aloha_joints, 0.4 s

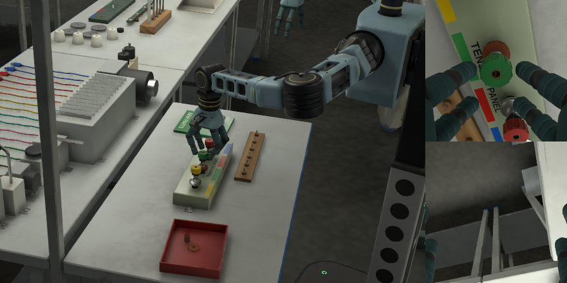R joints 112 55 -94 111 -73 98 147, 426 -204 285, 0 0 -100, 0 100 0, 112, tips 19 -66 131, 19 66 131, -19 66 131, -19 -66 131. L joints 52 89 -63 111 -95 80 21, 393 424 104, 0 0 -100, 100 -1 0, 33, tips 19 24 131, 19 -24 131, -19 -24 131, -19 24 131. Torso joints 750. Base. Camera -331 1830 981, 40 -79 -47, -88 -48 6
[0.909, 1.549, -1.096, 1.931, -1.652, 1.397, 0.372, 0.29, 0.019, 0.024, 0.131, 0.019, -0.024, 0.131, -0.019, -0.024, 0.131, -0.019, 0.024, 0.131, 1.956, 0.953, -1.644, 1.943, -1.275, 1.713, 2.574, 1.00, 0.019, -0.066, 0.131, 0.019, 0.066, 0.131, -0.019, 0.066, 0.131, -0.019, -0.066, 0.131, 0.750, 0.000, 0.000, 0.000]

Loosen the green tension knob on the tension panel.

[0.865, 1.628, -1.086, 1.970, -1.623, 1.346, -0.784, 0.29, 0.019, 0.024, 0.131, 0.019, -0.024, 0.131, -0.019, -0.024, 0.131, -0.019, 0.025, 0.132, 1.956, 0.953, -1.644, 1.943, -1.275, 1.713, 2.573, 1.00, 0.019, -0.066, 0.131, 0.019, 0.066, 0.131, -0.019, 0.066, 0.131, -0.019, -0.066, 0.131, 0.750, 0.000, 0.000, 0.000]
